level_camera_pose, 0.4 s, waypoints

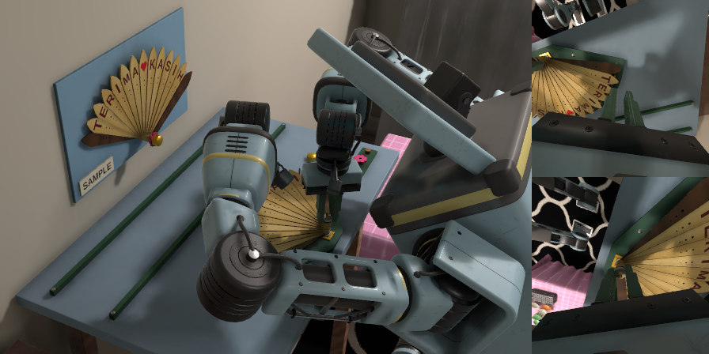R 152 836 1079, 0 100 0, -98 0 -18, 18. L -14 756 958, 0 100 1, -82 1 -58, 14. Base. Camera 1700, 2 57 82, 100 -3 0
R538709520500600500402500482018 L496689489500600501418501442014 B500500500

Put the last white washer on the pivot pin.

R538709520500600500402500482032 L496689490
